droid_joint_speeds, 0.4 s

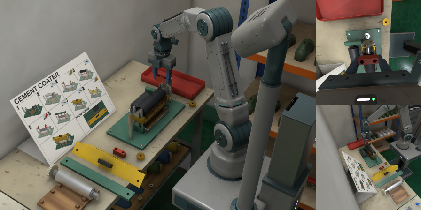R joints 23 20 1 105 -1 55 66, 496 -179 184, -1 0 -100, -100 -4 1, 55. Torso joints 483. Base. Camera -352 1030 1208, 46 -64 -62, -81 -59 1

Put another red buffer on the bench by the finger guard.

[-0.39, -0.08, 0.09, 0.05, -0.03, 0.03, 0.49, 0.54, 0.000, 0.000, 0.000, 0.000]
